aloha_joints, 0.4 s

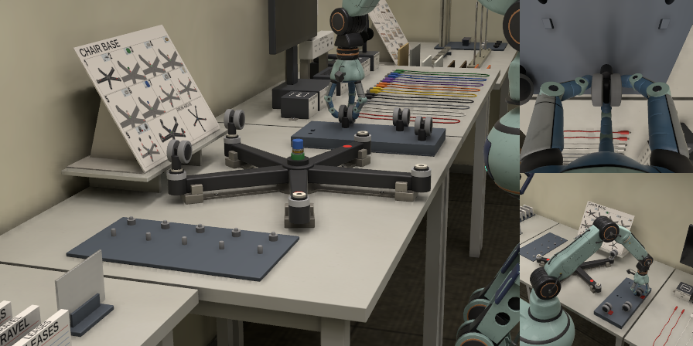R joints 28 44 89 6 40 -2, 478 -263 68, 0 0 -100, 87 -50 0, 40, tips 0 -28 147, 25 15 147, -23 13 146. Torso joints 285. Base. Camera -111 2016 582, 34 -90 -28, -94 -34 -2
[0.485, 0.773, 1.556, 0.098, 0.704, -0.039, 0.28, 0.000, -0.028, 0.147, 0.025, 0.015, 0.147, -0.023, 0.013, 0.146, 0.285, 0.000, 0.000, 0.000]

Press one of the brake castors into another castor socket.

[0.486, 0.756, 1.561, 0.096, 0.715, -0.037, 0.15, 0.000, 0.004, 0.129, -0.013, -0.008, 0.119, 0.012, -0.007, 0.121, 0.285, 0.000, 0.000, 0.000]
